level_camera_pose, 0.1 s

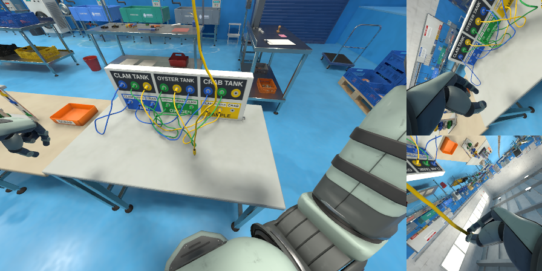R -46 -83 365, 10 2 100, -100 -2 10, 0, tips 7 31 105, 14 44 106, 6 38 53, -9 36 47. L -417 278 207, -20 98 2, -5 1 -100, 11, tips 13 -23 104, 13 -56 105, 6 -36 63, -8 -34 56. Base. Head -22 48. Camera 1360, 0 74 67, 100 0 0
R489479341510502600400498510000t500500500i500500500m500500500r500500500 L396570302480598502495501400011t500500500i500500500m500500500r500500500 B500500500 E500500

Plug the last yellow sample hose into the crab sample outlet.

Rt506515495i502487495 L396570302479598502495501400011t499500500r500500499
